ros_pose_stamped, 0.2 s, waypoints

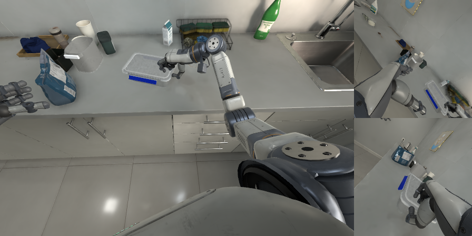R 552 -168 913, 23 30 -93, 56 74 37, 14, tips 17 26 106, 17 68 108, 7 43 74, -10 40 66, -21 40 59. L 417 202 1076, 49 -82 -31, -84 -54 10, 96, tips 15 12 123, 21 -106 124, 4 -106 125, -13 -107 122, -28 -104 102. Camera 104 -26 1305, 49 -20 -85, -38 -93 0
right_pose: {position: {x: 0.5520, y: -0.1678, z: 0.9127}, orientation: {x: 0.312, y: 0.931, z: 0.180, w: 0.063}}
right_gripper: {position: 0.0144}
right_thumb: {thumb_x: 0.0171, thumb_y: 0.0262, thumb_z: 0.1061}
right_index: {index_x: 0.0171, index_y: 0.0680, index_z: 0.1076}
right_middle: {middle_x: 0.0065, middle_y: 0.0433, middle_z: 0.0742}
right_ring: {ring_x: -0.0099, ring_y: 0.0400, ring_z: 0.0661}
right_little: {little_x: -0.0210, little_y: 0.0396, little_z: 0.0591}
left_pose: {position: {x: 0.4169, y: 0.2016, z: 1.0763}, orientation: {x: 0.724, y: -0.363, z: 0.496, w: 0.315}}
left_gripper: {position: 0.0960}
left_thumb: {thumb_x: 0.0150, thumb_y: 0.0120, thumb_z: 0.1231}
left_index: {index_x: 0.0211, index_y: -0.1056, index_z: 0.1242}
left_middle: {middle_x: 0.0040, middle_y: -0.1062, middle_z: 0.1253}
left_ring: {ring_x: -0.0126, ring_y: -0.1069, ring_z: 0.1215}
left_little: {little_x: -0.0282, little_y: -0.1044, little_z: 0.1022}

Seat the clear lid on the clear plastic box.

right_pose: {position: {x: 0.5492, y: -0.1720, z: 0.9257}, orientation: {x: 0.313, y: 0.930, z: 0.180, w: 0.064}}
right_gripper: {position: 0.0142}
right_thumb: {thumb_x: 0.0171, thumb_y: 0.0264, thumb_z: 0.1061}
right_index: {index_x: 0.0173, index_y: 0.0677, index_z: 0.1071}
right_middle: {middle_x: 0.0065, middle_y: 0.0434, middle_z: 0.0743}
right_ring: {ring_x: -0.0099, ring_y: 0.0400, ring_z: 0.0662}
right_little: {little_x: -0.0208, little_y: 0.0396, little_z: 0.0591}
left_pose: {position: {x: 0.4169, y: 0.2016, z: 1.0764}, orientation: {x: 0.724, y: -0.363, z: 0.496, w: 0.315}}
